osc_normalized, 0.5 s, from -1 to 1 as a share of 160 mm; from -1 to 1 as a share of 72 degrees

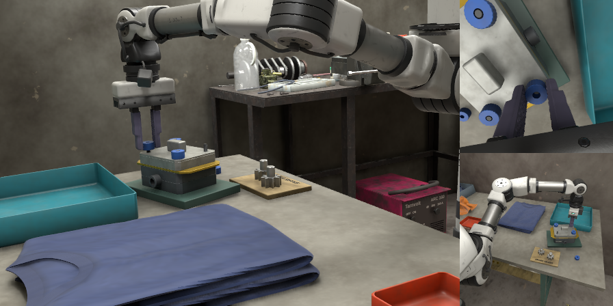R 795 -90 104, 1 0 -100, 94 35 1, 24. Base. Camera 696 1056 328, -5 -97 -22, -100 6 -6

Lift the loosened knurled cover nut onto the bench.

[0.002, 0.000, 0.073, 0.000, 0.000, 0.000, 0.99, 0.000, 0.000, 0.000]
